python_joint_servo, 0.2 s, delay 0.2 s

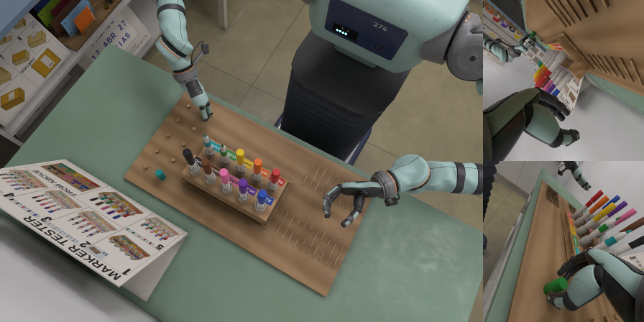R joints 21 84 -20 122 109 -57 -10, 417 -283 44, 0 0 -100, 52 86 0, 31, tips 13 18 104, 18 61 106, 4 61 105. L joints 41 75 -53 132 -31 -35 23, 519 168 148, 100 0 1, 0 100 7, 26, tips 13 -20 105, 18 -59 105, 4 -59 106. Torso joints 187. Base. Camera 747 77 922, -28 -20 -94, -54 84 -2
right.servo_j([0.366, 1.467, -0.349, 2.127, 1.903, -1.004, -0.169])
right.gripper.move(0.031)
right.move_thumb(0.013, 0.018, 0.104)
right.move_index(0.018, 0.061, 0.106)
right.move_middle(0.004, 0.061, 0.105)
left.servo_j([0.722, 1.317, -0.932, 2.310, -0.534, -0.605, 0.393])
left.gripper.move(0.026)
left.move_thumb(0.013, -0.020, 0.105)
left.move_index(0.018, -0.059, 0.105)
left.move_middle(0.004, -0.059, 0.106)
torso.move(0.187)
base.move(0.000, 0.000, 0.000)

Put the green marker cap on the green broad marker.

right.servo_j([0.368, 1.466, -0.351, 2.128, 1.900, -1.004, -0.166])
right.gripper.move(0.022)
right.move_thumb(0.013, 0.022, 0.104)
right.move_index(0.018, 0.054, 0.105)
right.move_middle(0.004, 0.056, 0.105)
left.gripper.move(0.027)
